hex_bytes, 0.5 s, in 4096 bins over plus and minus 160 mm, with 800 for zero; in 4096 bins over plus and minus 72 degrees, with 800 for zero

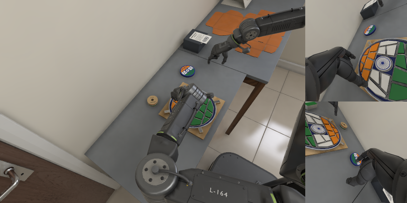R 263 643 645, 0 100 0, -99 0 12, 37, tips 13 6 104, 13 73 106, 5 37 62, -8 34 55, -18 33 50. L 70 652 424, 0 100 0, 32 0 -95, 52, tips 12 4 105, 13 -83 106, 5 -37 62, -8 -34 55, -18 -33 49. Base. Camera 757, -8 83 55, 100 9 0

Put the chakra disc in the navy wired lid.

8048027FE8008008008AE8008008008008008008008008008008008008008008005007F44A68007FC6F55B4800800800800800800800800800800800800800800800800800800
